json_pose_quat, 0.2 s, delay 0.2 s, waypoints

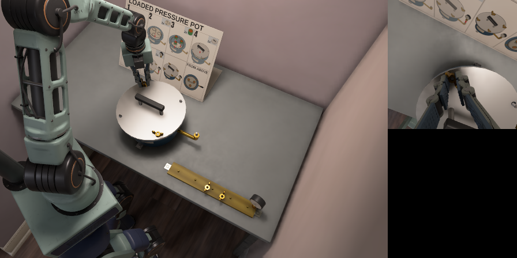R 415 262 145, -1 -1 -100, 90 -44 -1, 16. Camera 124 -408 1072, 30 37 -88, 78 -62 0
{"arm": {"position": [0.415, 0.262, 0.145], "rotation": [0.001, -0.848, -0.531, 0.006], "gripper": 0.016}}

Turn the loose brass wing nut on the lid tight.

{"arm": {"position": [0.417, 0.264, 0.145], "rotation": [-0.001, -0.856, -0.517, 0.003], "gripper": 0.009}}
